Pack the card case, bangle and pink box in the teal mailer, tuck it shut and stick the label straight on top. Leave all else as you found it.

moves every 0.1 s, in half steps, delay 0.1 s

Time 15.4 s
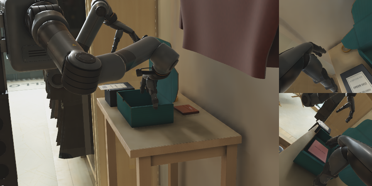C515 R509603597497597524473476593096t517482619i530611620m506613622r481613618e459556500 L483573694500600500407500463096t517513622i529394623m506393625r482393621e410597679

R541518396519500503500
R549520399519500503500
R564520412517500503500
R577520428514500502500
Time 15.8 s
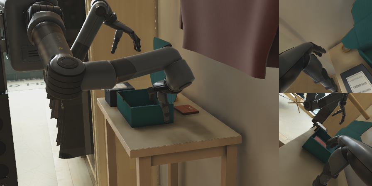C515 R519606577496592538474462589096t517482619i530612620m506613622r481613618e453560500 L483573694500600500407500463096t517513622i529394623m506393625r482393621e410597679

R591518459510498502500
R602518492
R596516529
R583514559494500501500e583506568
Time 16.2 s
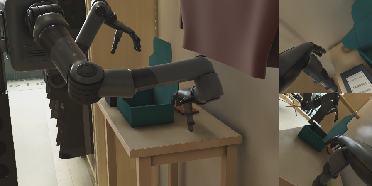C515 R537609573494590543473457586096t517482619i530612620m506613622r481613618e464564508 L483573694500600500407500463096t517513622i529394623m506393625r482393621e410597679

R564512583487498499500
R541510598482498499500
R521508605480498500500
R507508609479498498500
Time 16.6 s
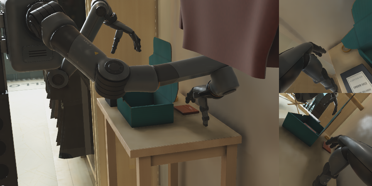C515 R549612591492594534472465589096t517482619i530612620m506613621r481613618e480565522 L483573695500600500407500463096t517513622i529394623m506393625r482393621e410597679

R495508612478498499500 L500500500
R487506613478498499500
R484504612479498498500
R482506611480496500500e533492569
